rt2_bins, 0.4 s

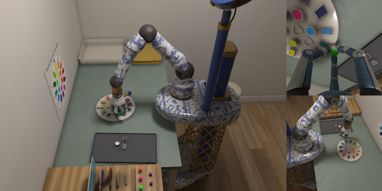R 461 82 76, 0 1 -100, -11 99 1, 22, tips 0 -19 146, 17 10 146, -16 9 147. Base. Camera 348 1234 1262, -3 -74 -67, -100 4 0

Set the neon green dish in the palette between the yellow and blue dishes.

0 161 75 117 127 127 127 242 128 128 128 128 128 128 128 127 127 128 128 128
